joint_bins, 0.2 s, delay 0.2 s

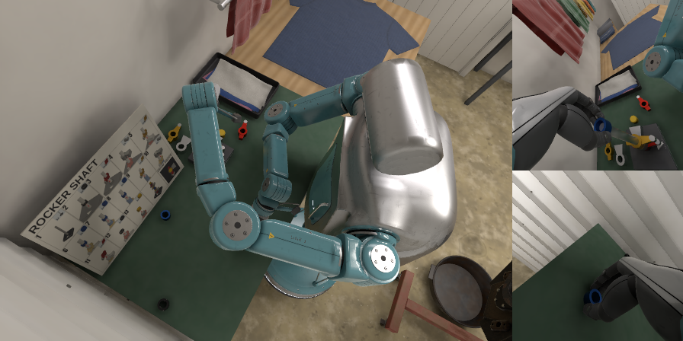R joints 57 1 -84 107 30 -75 29, 316 156 17, 7 -3 -100, 37 93 0, 26, tips 15 24 125, 21 64 126, 5 65 126. L joints 105 6 -80 72 102 -65 -17, 507 -100 267, 5 0 -100, -14 99 -1, 23, tips 16 -27 124, 22 -65 125, 4 -64 126. Torso joints 304. Base. Camera 357 414 1012, -2 -44 -90, -97 -20 11

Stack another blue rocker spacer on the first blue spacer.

128 128 128 128 128 128 128 23 129 137 126 128 123 126 128 128 127 126 129 126 130 127 130 128 19 128 128 128 128 128 128 128 128 128 128 128 128 128
